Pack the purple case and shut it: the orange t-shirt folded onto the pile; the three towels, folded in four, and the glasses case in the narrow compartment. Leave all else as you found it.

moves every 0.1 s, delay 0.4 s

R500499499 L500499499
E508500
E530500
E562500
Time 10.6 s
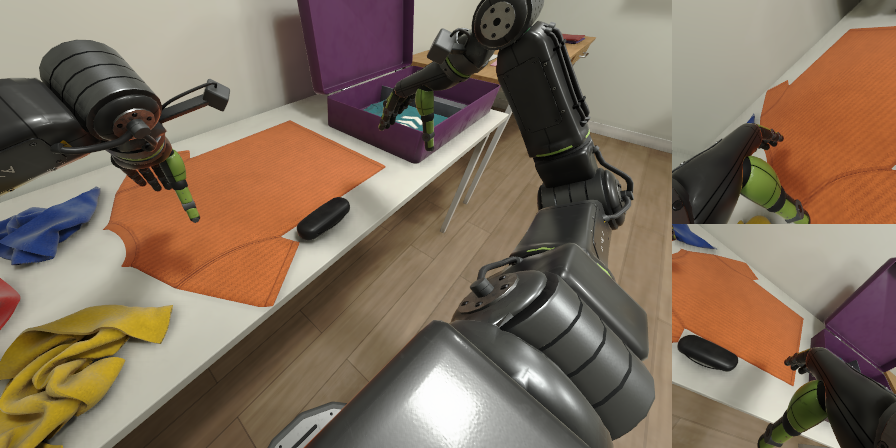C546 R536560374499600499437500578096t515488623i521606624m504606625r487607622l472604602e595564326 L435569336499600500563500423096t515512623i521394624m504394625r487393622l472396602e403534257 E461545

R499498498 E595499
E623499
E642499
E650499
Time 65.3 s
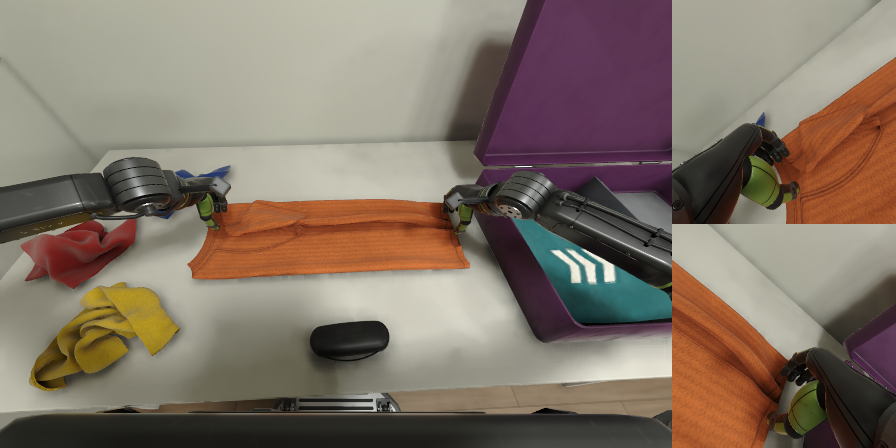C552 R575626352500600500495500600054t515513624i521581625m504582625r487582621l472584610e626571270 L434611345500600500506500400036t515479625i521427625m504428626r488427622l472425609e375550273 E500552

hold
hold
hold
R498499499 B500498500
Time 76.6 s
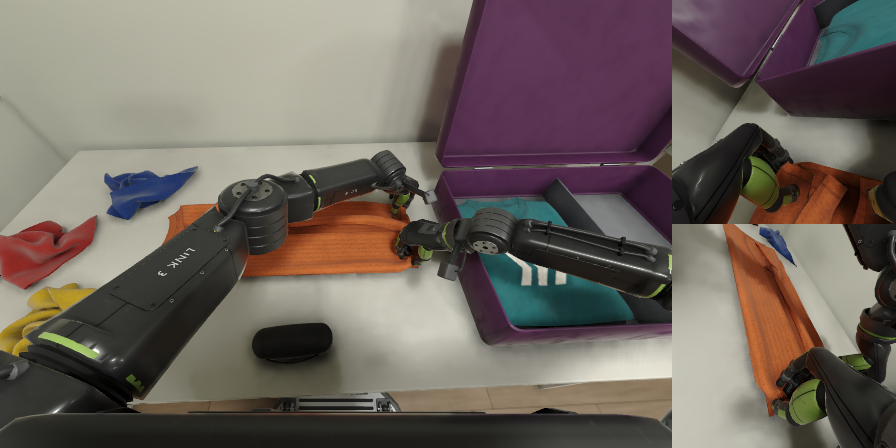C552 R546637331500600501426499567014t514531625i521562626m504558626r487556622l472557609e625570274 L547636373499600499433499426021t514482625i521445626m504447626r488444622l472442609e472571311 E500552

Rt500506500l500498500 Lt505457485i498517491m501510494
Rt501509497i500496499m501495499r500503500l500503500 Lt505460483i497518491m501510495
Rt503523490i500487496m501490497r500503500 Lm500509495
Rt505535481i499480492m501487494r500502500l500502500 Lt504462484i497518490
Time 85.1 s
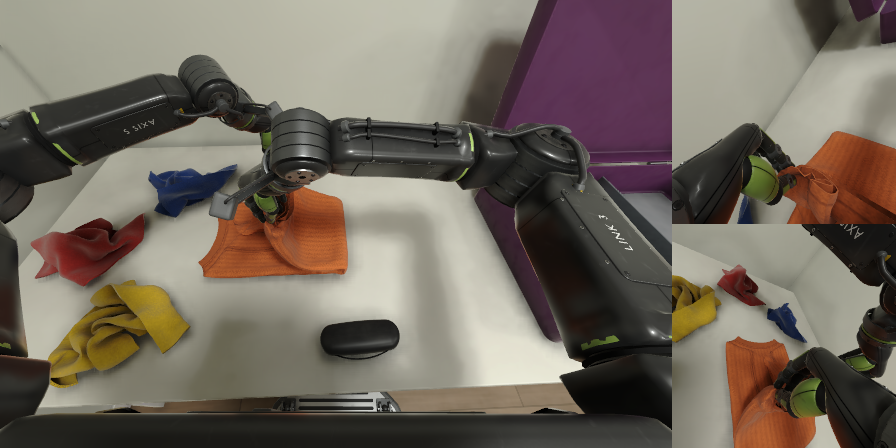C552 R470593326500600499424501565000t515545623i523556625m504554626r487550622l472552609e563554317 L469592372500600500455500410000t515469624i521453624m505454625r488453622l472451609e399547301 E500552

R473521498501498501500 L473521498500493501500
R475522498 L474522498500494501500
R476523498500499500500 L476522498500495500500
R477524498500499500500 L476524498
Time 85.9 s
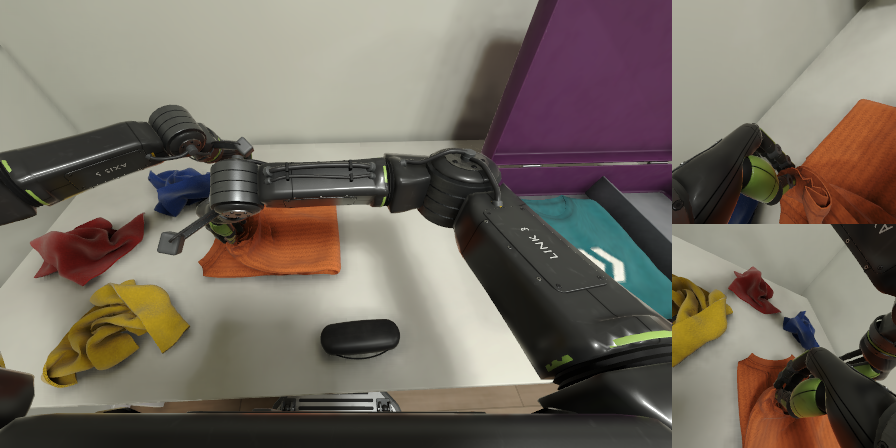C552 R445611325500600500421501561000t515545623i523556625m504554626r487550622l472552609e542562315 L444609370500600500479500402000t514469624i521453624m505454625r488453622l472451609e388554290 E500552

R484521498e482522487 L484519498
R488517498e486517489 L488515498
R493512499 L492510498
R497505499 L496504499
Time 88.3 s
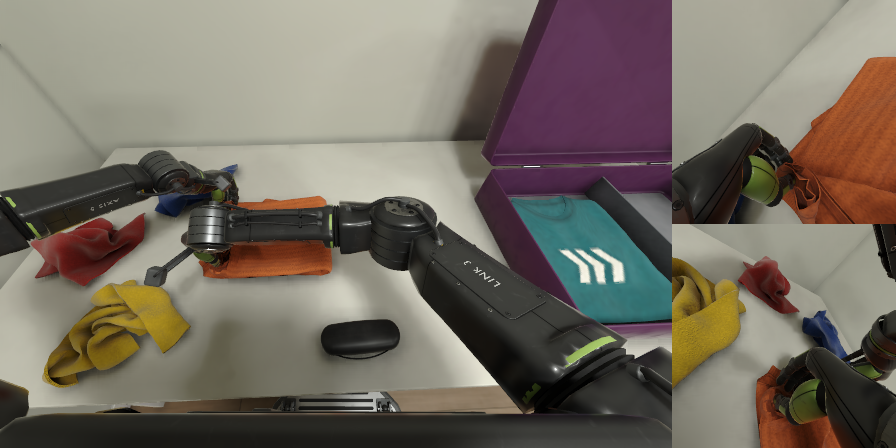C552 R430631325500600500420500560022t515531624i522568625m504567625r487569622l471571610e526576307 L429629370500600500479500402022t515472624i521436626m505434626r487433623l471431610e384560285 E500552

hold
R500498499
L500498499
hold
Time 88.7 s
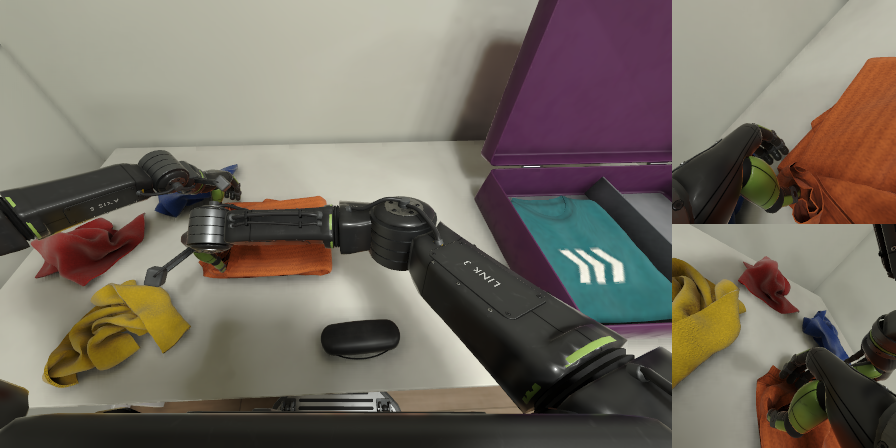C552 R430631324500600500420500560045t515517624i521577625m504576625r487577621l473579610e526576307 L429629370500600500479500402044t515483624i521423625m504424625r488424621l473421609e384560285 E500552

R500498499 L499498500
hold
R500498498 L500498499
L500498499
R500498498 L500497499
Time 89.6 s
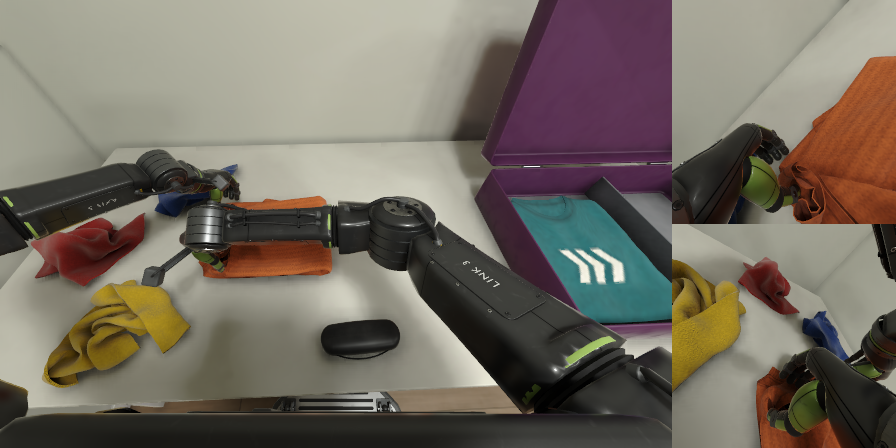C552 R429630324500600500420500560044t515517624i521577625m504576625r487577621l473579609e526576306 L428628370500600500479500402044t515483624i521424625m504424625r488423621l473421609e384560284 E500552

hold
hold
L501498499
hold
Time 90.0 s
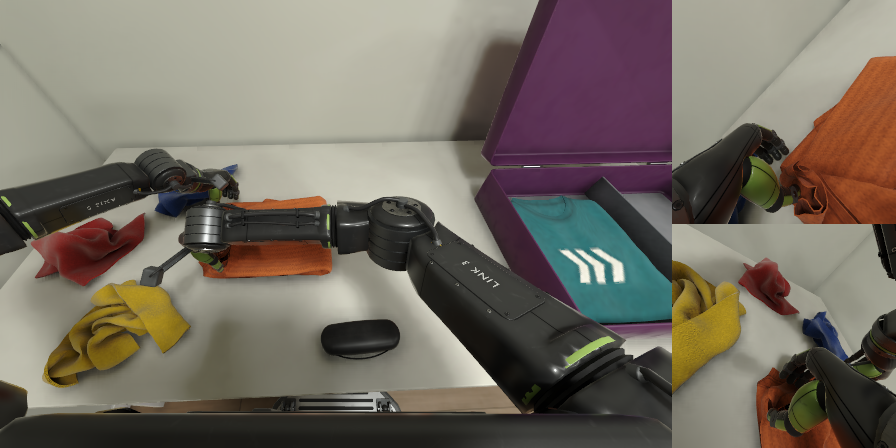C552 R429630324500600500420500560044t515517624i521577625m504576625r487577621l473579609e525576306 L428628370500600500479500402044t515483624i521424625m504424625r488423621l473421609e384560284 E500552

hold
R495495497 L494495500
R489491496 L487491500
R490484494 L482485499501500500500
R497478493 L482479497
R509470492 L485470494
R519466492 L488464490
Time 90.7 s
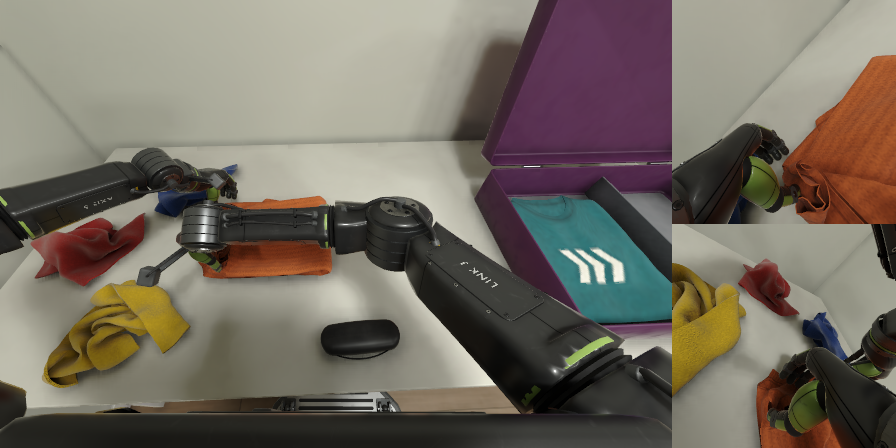C552 R427629324500600500420500560044t515517624i521577625m504576625r487577621l473579609e524575306 L425627370500600499479499402044t515483624i521424625m504424625r488423621l473421609e383560284 E500552

R525470493500501500500 L492468489
R527478494500503500500e521489511 L495475491
R527485495500506500500 L497483494
R528489496500508500500 L497486495
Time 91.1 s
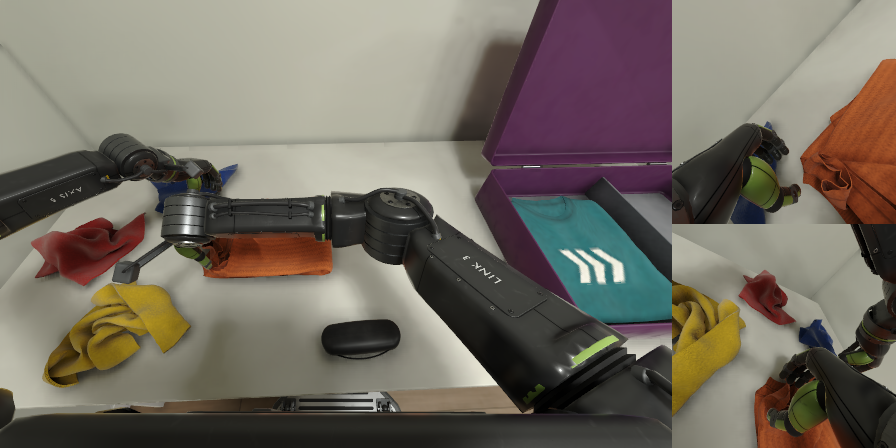C552 R428619321500600500420500560044t515517624i521577625m504576625r487577621l473579609e524572307 L419617369500600501479501402044t515483624i521424625m504423625r488423621l473421609e380557279 E500552

R530492496500509500500 L498488495
R532492497500509500500e520491507 L499489495
R533492497500509500500e522482508 L499490496
R534493497500510500500e522487506 L499491496
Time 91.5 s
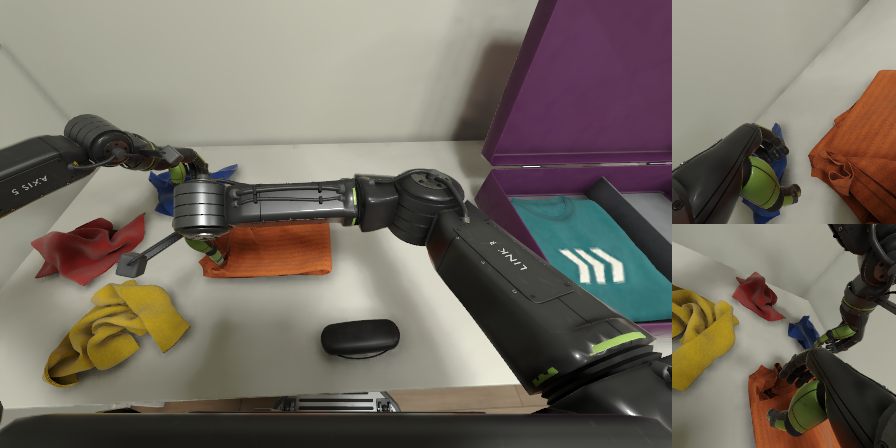C552 R437611319500600500423499564044t515517624i521577625m504576625r487577621l473579609e533567312 L416609366500600500479500402044t515483624i521424625m504423625r488423621l473421609e377553274 E500552

R536494497499510500500e523494504 L499492496
R537494497499509500500 L500493497
R539495498500509500500 L500493497
R540495499500509499500 L500493497
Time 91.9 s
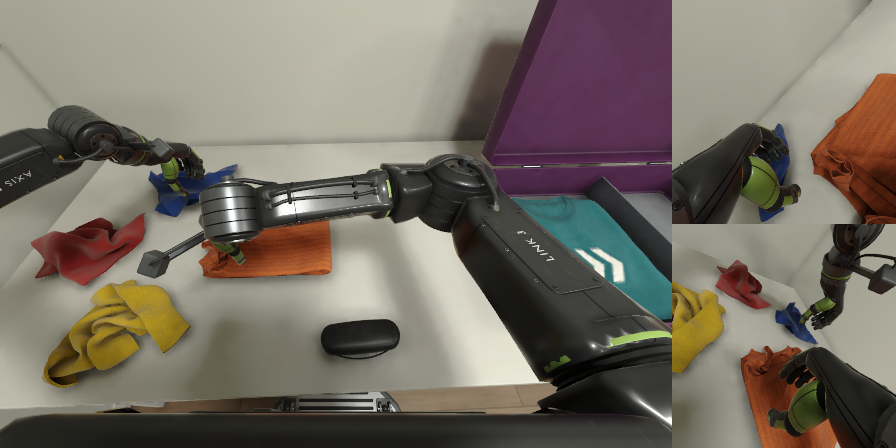C552 R452608318499600501434499575044t515517624i521577625m504576625r487577621l473579609e543564315 L415604364500600500479500402044t515483624i521424625m504423625r488423621l473421609e376552272 E500552

R543496499500509499500 L500494497
R543497499500509500500 L500496498
R542498500500508500500e533499496 L500497498
R539498501500507500500e531496495
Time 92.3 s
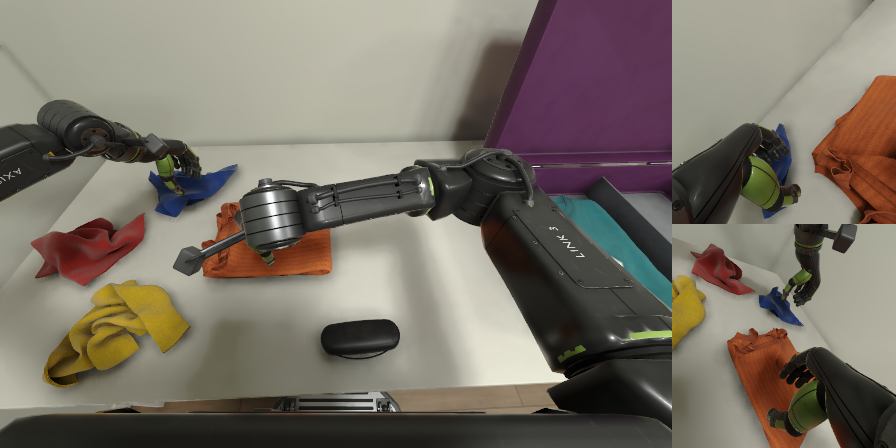C552 R466606317499600500444499583044t515517624i521577625m504576625r487577621l473579609e555562316 L414602363500600500479500402044t515483624i521424625m504423625r488423621l473421609e376552271 E500552

R532499500500506499500 L501498499
R523499500499504499500 L501498499
R512499500499502500500
R504499499500501500500
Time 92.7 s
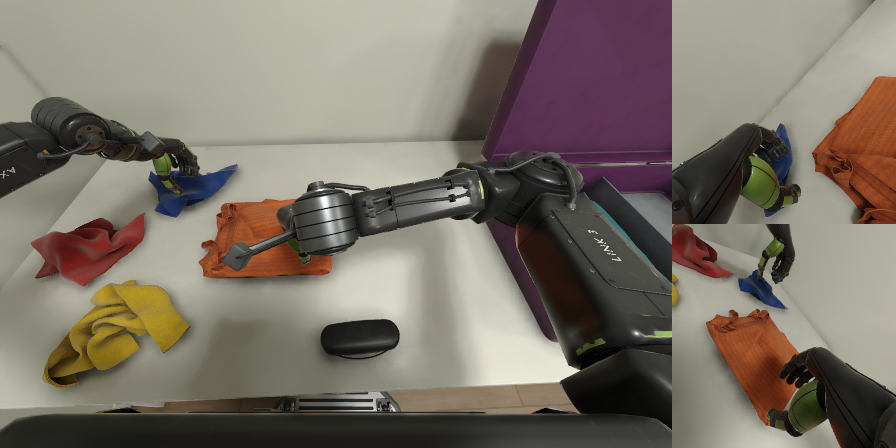C552 R483605318499600500455499589044t515517624i521577625m504576625r487577621l473579609e569563315 L414600363500600500479500402044t515483624i521424625m504423625r488423621l473421609e375551271 E500552

hold
hold
hold
L502499499
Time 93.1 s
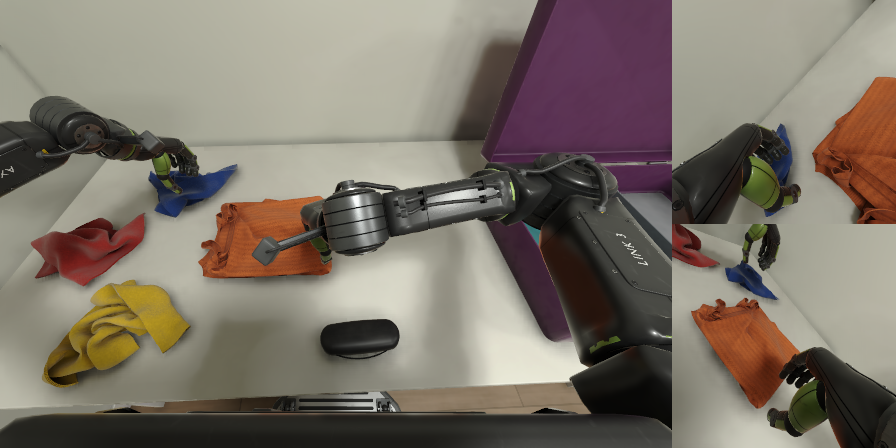C552 R493605318499600500461500592044t515517624i521577625m504576625r487577621l473579609e578562314 L413600362500600500479500402044t515483624i521424625m504423625r488423621l473421609e375551271 E500552

L506499499500500498500
L510499499499499495500
L515499499499499492500
L520499499499499489500e501499504
L524498499498499487500e501499504
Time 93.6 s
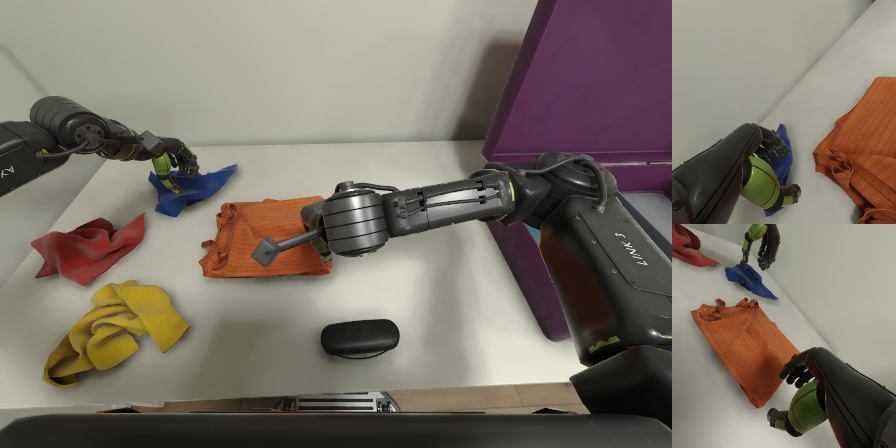C552 R493605318500600500461500592044t515517624i521577625m504576625r487577621l473579609e578562314 L413600362500600500479500402044t515483624i521424625m504423625r488423621l473421609e375551271 E500552

L528497500498498484500e501500505
L531496500497497481500e502502506
L534493500496496479500e503503506
L536491500495495477500e502501506
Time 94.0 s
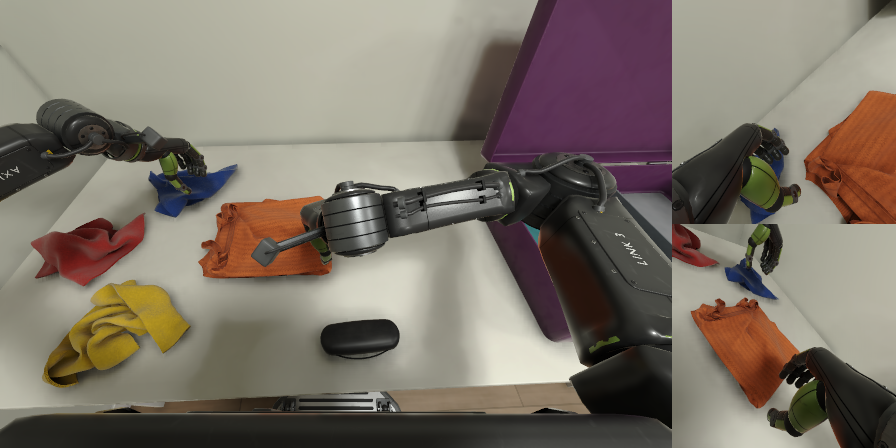C552 R493605318500600500461500592044t515517624i521577625m504576625r487577621l473579609e578562314 L420601362511599499480501402044t515483624i521424625m504423625r488423621l473421609e375552271 E500552

L537489501494494474500e503502506
L536485502493493472500e504503508
L535483504492491471500e504506507
L534480506490489470500e505505509
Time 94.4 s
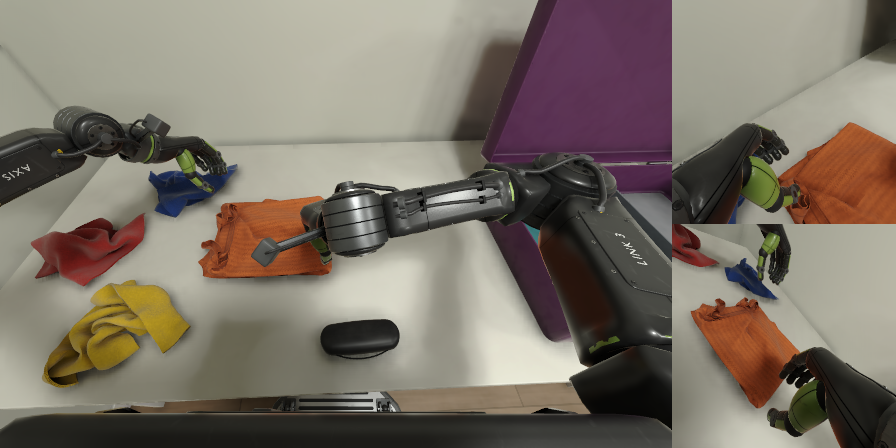C552 R493605318500600500461500592044t515517624i521577625m504576625r487577621l473579609e578562314 L433599363537593495485501401044t515483624i521424625m504423625r488423621l473421609e376552274 E500552

L531479509488487468500e506505510
L525478513487485467500e506505510
L519479516485484466500e505505508
L514480518484482466500e506507509
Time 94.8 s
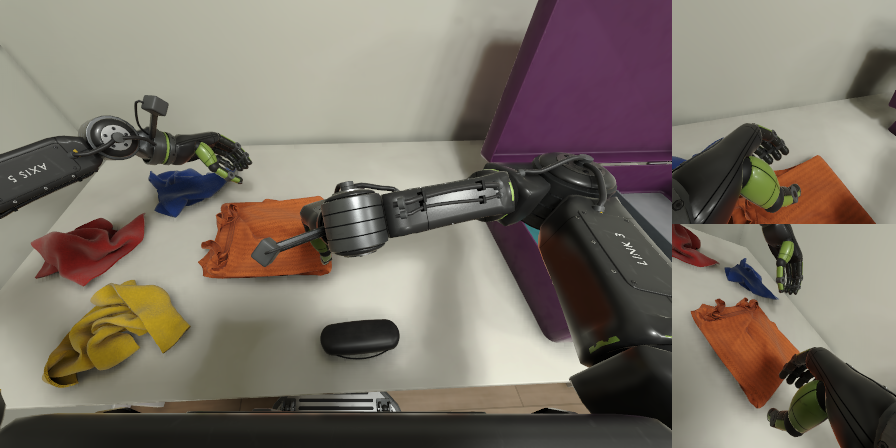C552 R493605318500600500461500592044t515517624i521577625m504576625r487577621l473579609e578562314 L450592364571570493495495400044t515483624i521424625m504423625r488423621l473421609e378553277 E500552

L508479522483481466500e505507507
L502478525483479465500e506508508
L496478527483477464500e506508508
L490477526482476463500e506510507
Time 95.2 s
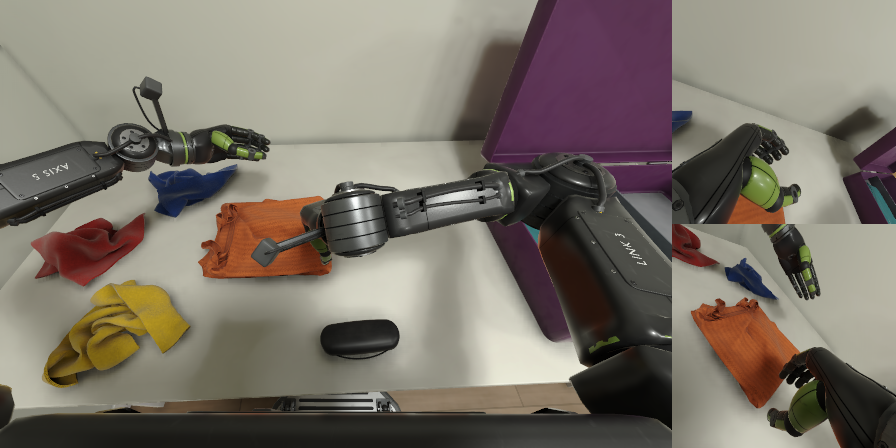C552 R493605318500600500461500592044t515517624i521577625m504576625r487577621l473579609e578562314 L462582370596527501508474404044t515483624i521424625m504423625r488423621l473421609e380555280 E500552

L484482524481475463500e505512505
L480488520480475465500e505514504
L478498516477476466500e505515503
L479511510474477468500e505514503
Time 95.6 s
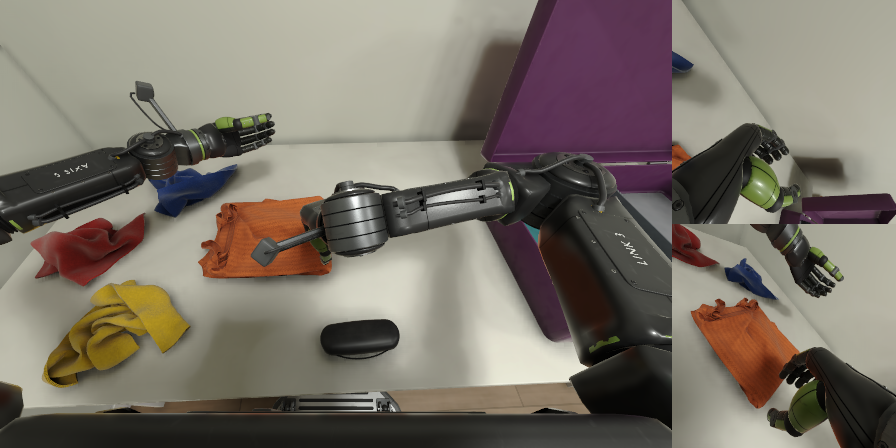C552 R493605318500600500461500592044t515517624i521577625m504576625r487577621l473579609e578562314 L463571382593480530515446417044t515483624i521424625m504423625r488423621l473421609e383558284 E500552

L482521503471478470500e505513503
L485530497469480471500e505511503
L489535491468482472500e505510503
L492538487466482470500
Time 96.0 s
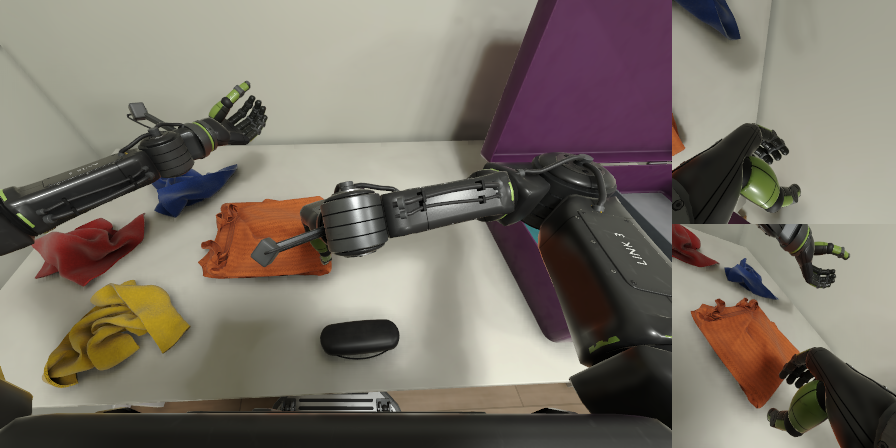C552 R493605318500600500461500592044t515517624i521577625m504576625r487577621l473579609e578562314 L454565392562455565506421439044t515483624i521424625m504423625r488423621l473421609e384563285 E500552

L494538485465480468500
L494535485465477467500e505498507
L495531484466475466500e505495508
L497525484468473468500e505493508
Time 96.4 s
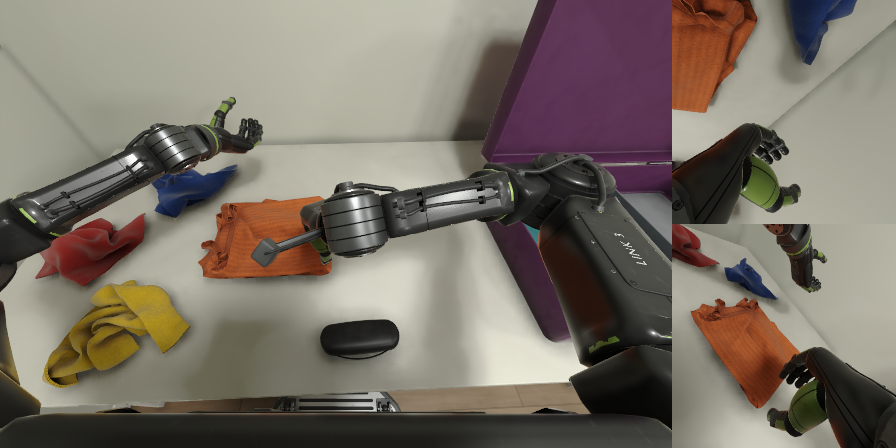C552 R493605318500600500461500592044t515517624i521577625m504576625r487577621l473579609e578562314 L444579394515477596475405482044t515483624i521424625m504423625r488423621l473421609e386568286 E500552

L500518484470473470500e505492508
L503513483471473472500e504493506
L505509482473475475500e504494506
L507504483475476478500e504494506
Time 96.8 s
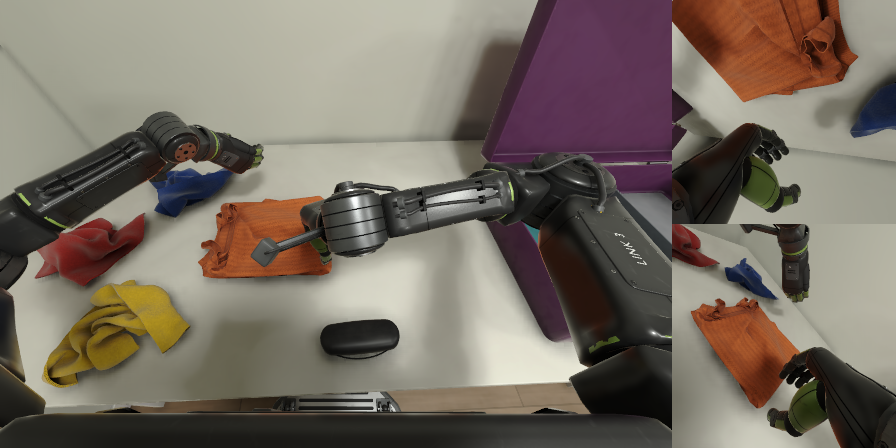C552 R493605318500600500461500592044t515517624i521577625m504576625r487577621l473579609e578562314 L440597388484530594432427511044t515483624i521424625m504423625r488423621l473421609e388568288 E500552

L508500484476478481500e504493506
L509497485478480483500e504493506
L509494487480482484500e503495504
L509493488482485486500e503496504
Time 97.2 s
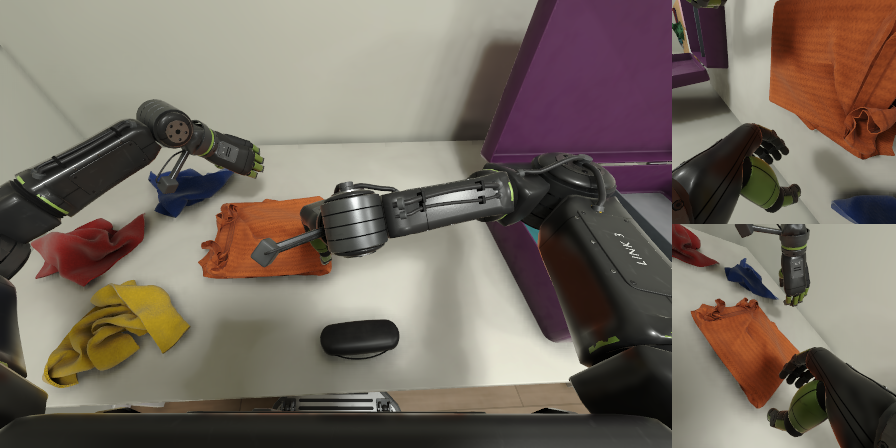C552 R493605318500600500461500592044t515517624i521577625m504576625r487577621l473579609e578562314 L440606380475574563406466502044t515483624i521424625m504423625r488423621l473421609e389565291 E500552

L508493490484487489500e503495504
L507493492487489491500
L506492494490491492500
L505494494491493494500
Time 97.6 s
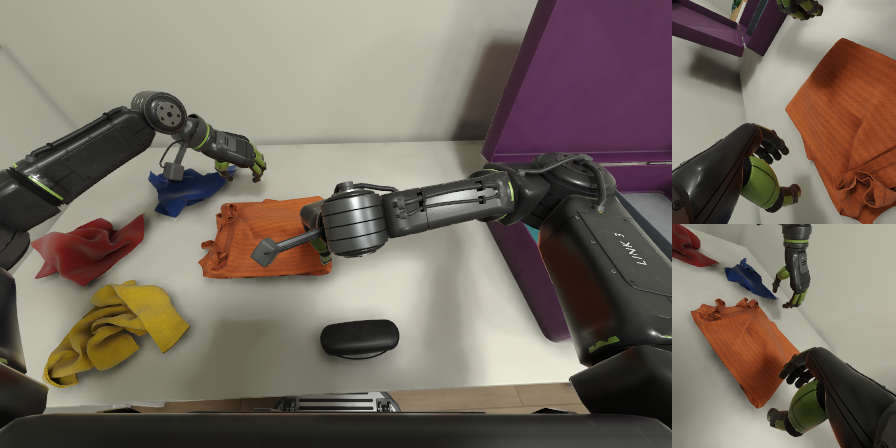C552 R493605318500600500461500592044t515517624i521577625m504576625r487577621l473579609e577562314 L443606372484595528403490480044t515483624i521424625m504423625r488423621l473421609e391562292 E500552

L504495496494495496500
L503496498497497498500
hold
hold
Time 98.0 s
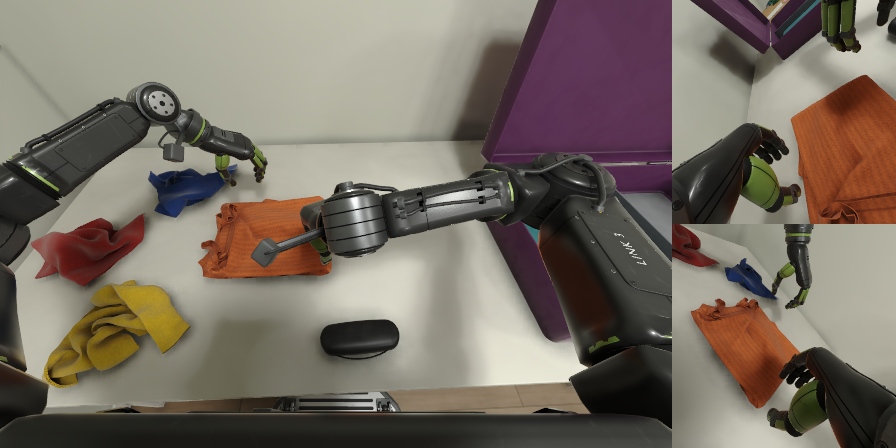C552 R493605318500600500461500592044t515517624i521577625m504576625r487577621l473579609e578562314 L446604368495600508406498467044t515483624i521424625m504423625r488423621l473421609e391561293 E500552

hold
R501499500500503500500t500492500i500508500m500508500r500508500l500506500 L504500499500502501500t500508500i500492500m500492500r500492500l500494500
R502499501500506500500 L508501500500503501500
R502500503500509500500i500506500l500505500 L513502501500504501500
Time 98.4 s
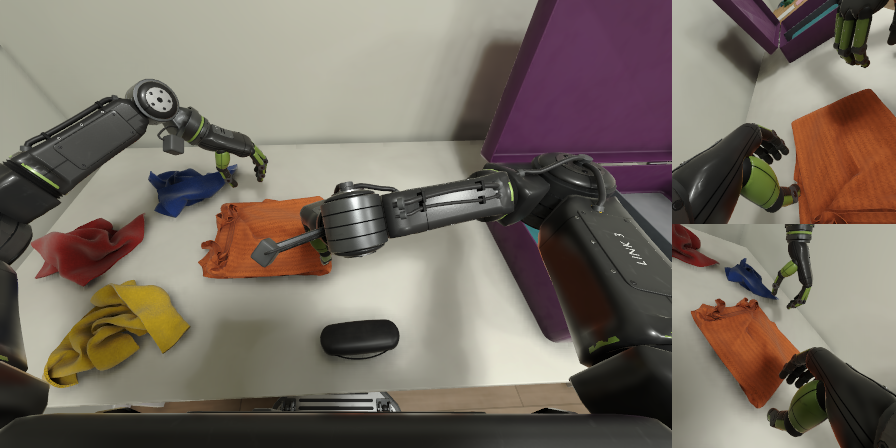C552 R493605318500600500461500592044t515517624i521577625m504576625r487577621l473579609e578562314 L448603367500600500408500461044t515483624i521424625m504423625r488423621l473421609e392561294 E500552

R502500503499511501500t500498500l500503500 L517503502500505501500l500497500e511499510
R502500503499513501500 L519504502500506501500e513497512
R502501504499515500500 L519503503500507501500e515501512
R501501504500515500500e487494503 L519504502500507501500e516504513
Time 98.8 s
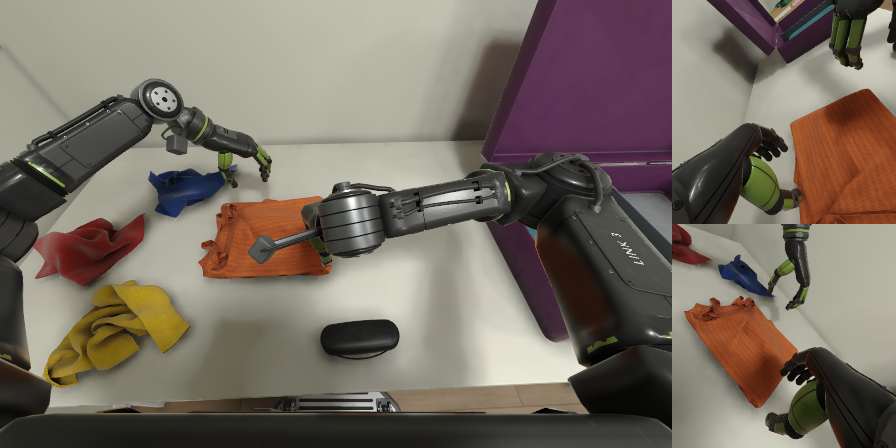C552 R493605318500600500465500594056t515511625i521583625m504582625r487583621l473583610e577562314 L449603367499600500407499463056t515488624i521418625m504418625r488417621l473416609e393561295 E500552

R502502503500515500500e489487504 L519505502500507502500e517503512
R502502503500515500500e489484504 L519505502500507502500e517502511
R502502504499515500500e489485503 L519505502500507501500e517502511
R502503504499515501500e488486502 L519506502500507501500
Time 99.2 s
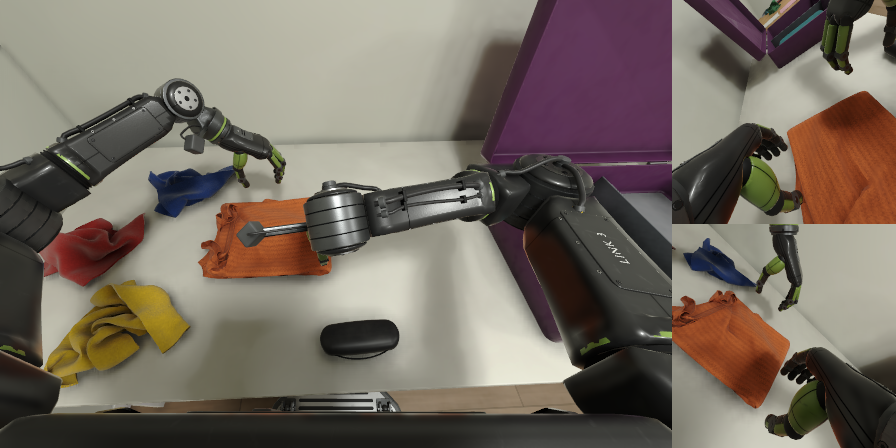C552 R494606320500600498486502599060t515509625i521584625m504584625r487585621l472587610e572563315 L457605369498600500404498472060t515491624i521416625m504416625r488415621l472413609e398561299 E500552

R502504503499515501500e490487502 L519506502500507502500
R501504503500514500500e488486502 L518506501500507502500
R501504503500514500500e488487502 L517506501500507501500
R501504503499515500500 L517506501500506501500
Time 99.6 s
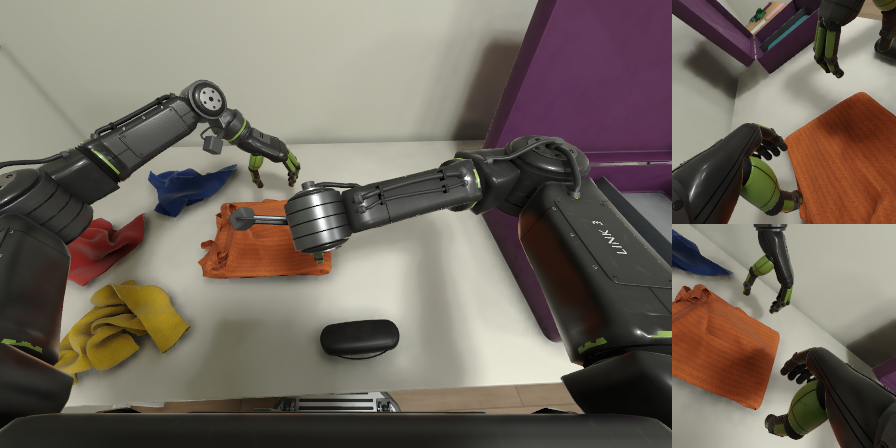C552 R494607322499600497509503600060t515509625i521584625m504584625r487585621l472587610e567558316 L465608370496600500402496482060t515491624i521416625m504416625r488415621l472413609e405562304 E500552

R502504503499515500500 L517506501500506501500
R501505503499515500500 L517507500500507501500
R501505503500515501500 L517507500500507501500
R501506502500514501500 L517507501500506501500
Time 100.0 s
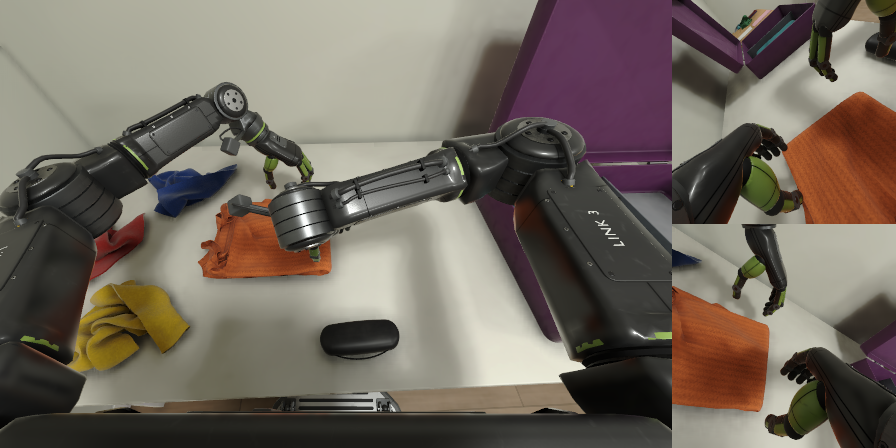C552 R494609324498600497528504596060t515509625i521584625m504584625r487585621l472587610e562552317 L471611371494600500401494492060t515491624i521416625m504416625r488415621l472413609e413563308 E500552

R501507503499514501500 L516507501501504501500
R501509503499515501500 L516508500501503501500
R500511502500515501500 L515509500500503500500
R500513502500515501500 L515509500500503500500
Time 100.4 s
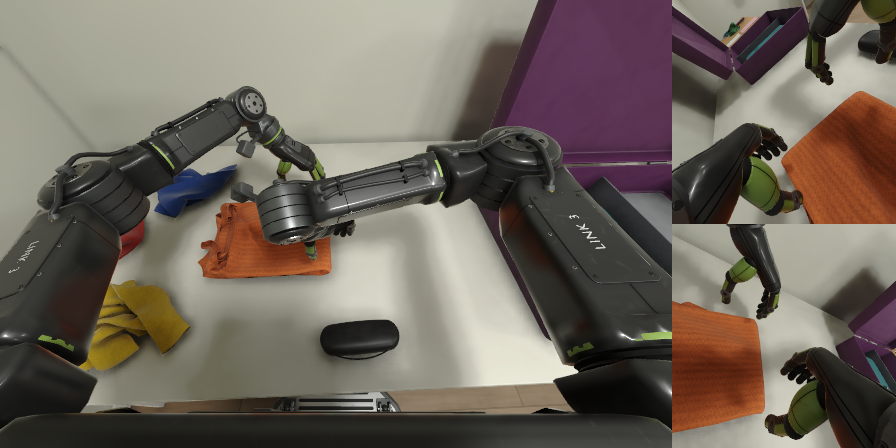C552 R495612326497600496551505586060t515509625i521584625m504584625r487585621l472587610e558555317 L479615372492600500400492503060t515491624i521416625m504416625r488415621l472413609e420564311 E500552

R501515503499514501500 L515509500500503500500
R501514502499513501500e486461502 L513509500500503500500
R501512502500512501500 L512508499501503500500
R502507503500511500500 L509505498501502500500
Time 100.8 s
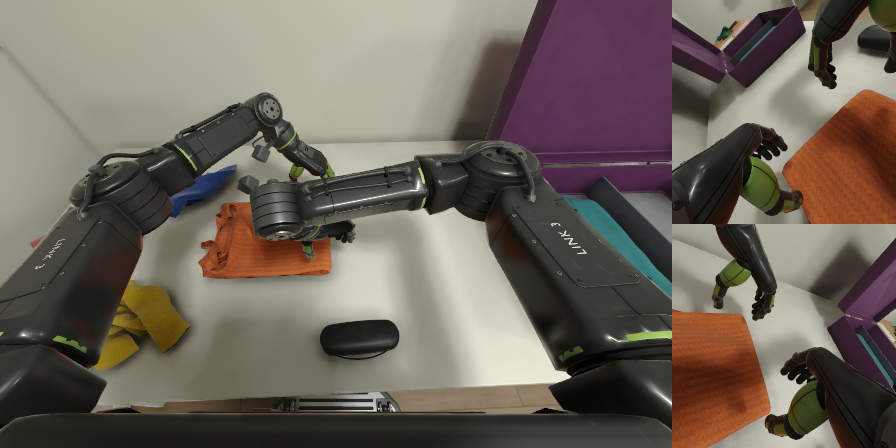C552 R494617327495600496568506573060t515509625i521584625m504584625r487585621l472587610e555560316 L485619373492600500401492508060t515491624i521416625m504416625r488415621l472413609e428566313 E500552

R501508499499507500500e498516499 L506504499
R501503500e500510500 L504501500
R501501500500501501500 Le502499501
hold
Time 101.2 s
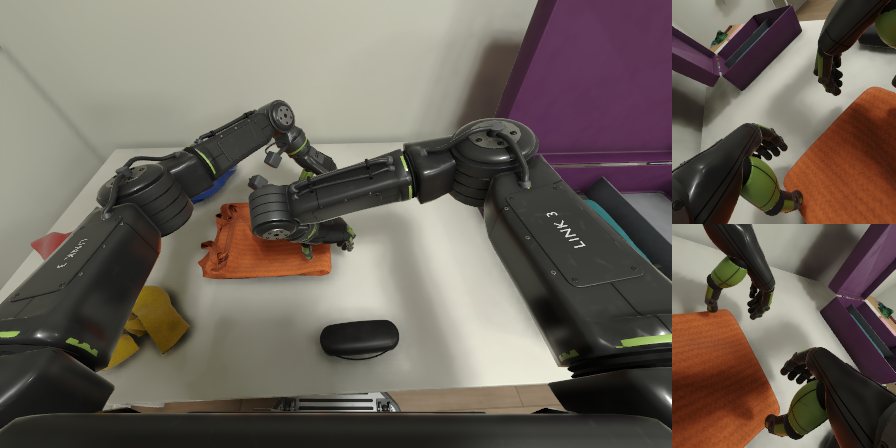C552 R494623328493600496581508558060t515509625i521584625m504584625r487585621l472586610e550552317 L491623373491600501401491512060t515491624i521416625m504416625r488415621l472413609e434568314 E500552

hold
L500501498
R500499499
hold
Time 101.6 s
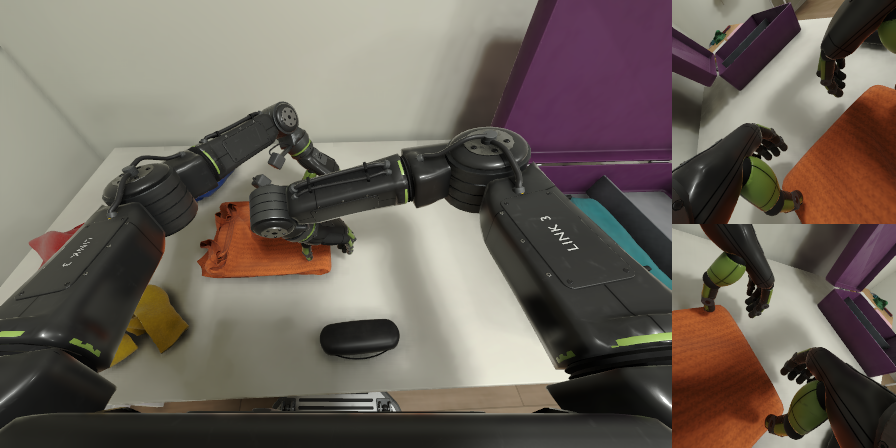C552 R495624328493600495584508554060t515509625i521584625m504584625r487585621l472586610e549555316 L492624373491600501401491512060t515491624i521416625m504416625r488415621l472413609e436568314 E500552

L500500498
hold
hold
hold
R502501500 L501501499
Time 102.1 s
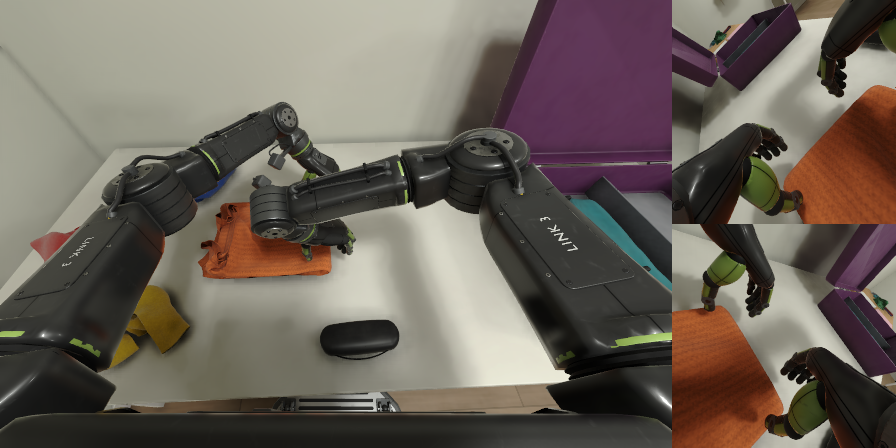C552 R494625328493600495584509554060t515509625i521584625m504584625r487585621l472586610e550556316 L492624373491600501401491512060t515491624i521416625m504416625r488415621l472413609e436568315 E500552

R503504500 L501503499
R504508500 L502506499
R505510501 L502508500
R505511501 L502511499
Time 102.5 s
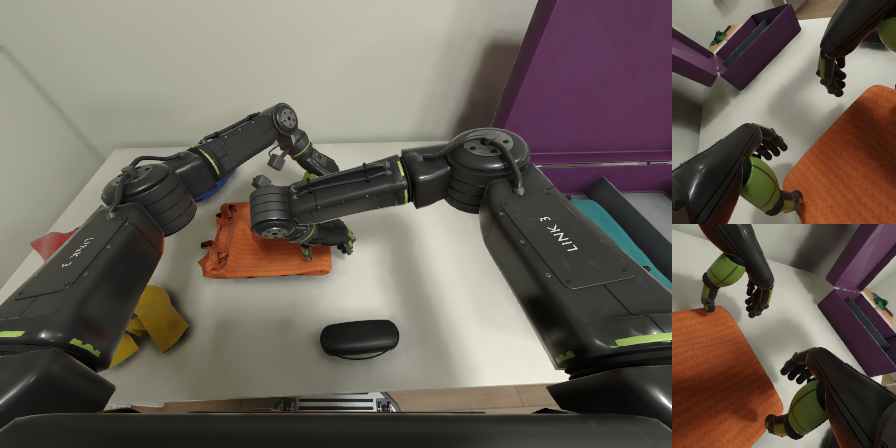C552 R494625329493600495584509554060t515509625i521584625m504584625r487585621l472586610e550556316 L492624373491600501401491512060t515491624i521416625m504416625r488415621l472413609e435568314 E500552

R504512501 L502512499
R502513500 L501512499
R501513500 L500511499
R501512499 L500511498
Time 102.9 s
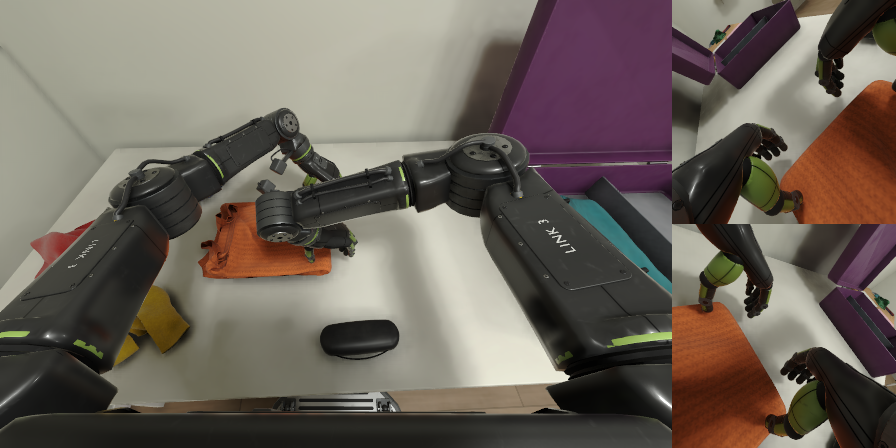C552 R496628329493600495584509554060t515509625i521584625m504584625r487585621l472586610e550557316 L492628373491600501401491512060t515491624i521416625m504416625r488415621l472413609e437569314 E500552

R501511499 L501510498
R500508499 L501508499500501500500
R500505499 L500505499
R501503499 L499504498
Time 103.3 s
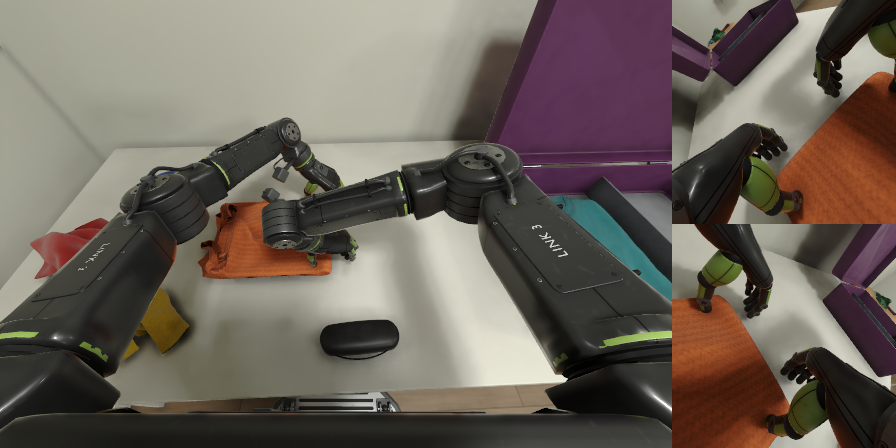C552 R497634329493600495584509554060t515509625i521584625m504584625r487585621l472586610e551561316 L492633373491600501401491512060t515491624i521416625m504416625r488415621l472413609e439572314 E500552

hold
L499504499
Lt499498500m501499500
hold
